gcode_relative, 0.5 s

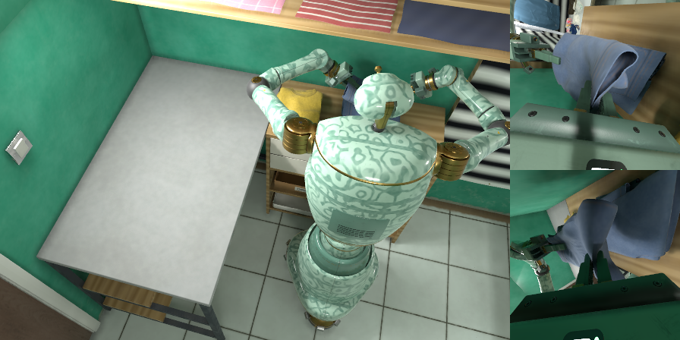R 524 -109 195, 0 79 -61, 1 -61 -79, 9. L 518 69 192, 0 -79 -61, -2 61 -79, 14. Base. Camera -782 162 1501, 52 14 -84, 23 -97 -2

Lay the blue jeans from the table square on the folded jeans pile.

T1 G91 G1 X9.5 Y-14.7 Z-18.6 A0.1 B0.2 C1.6 S5.6
T2 G91 G1 X5.8 Y-14.2 Z-19.0 A1.2 B-0.3 C0.8 S7.2
